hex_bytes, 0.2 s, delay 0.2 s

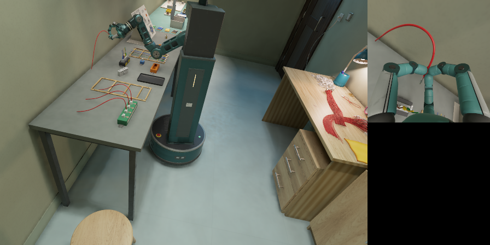R -449 604 1650, -84 51 19, 4 -27 96, 5, tips 0 -13 136, 7 4 136, -10 6 136. Base. Camera 1620, 10 62 78, 99 -16 0

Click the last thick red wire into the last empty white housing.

800800800800800800FFF800800800800800800800800800800800800
